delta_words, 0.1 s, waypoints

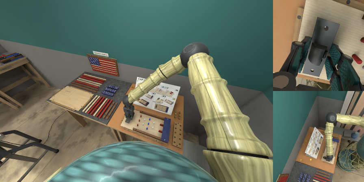R -64 774 424, 0 100 -1, 94 0 -35, 42. Base. Camera 1684, 0 72 69, 100 0 0

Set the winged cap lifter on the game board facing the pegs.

R down 2 away 1 ccw 1 close 10 B500500500
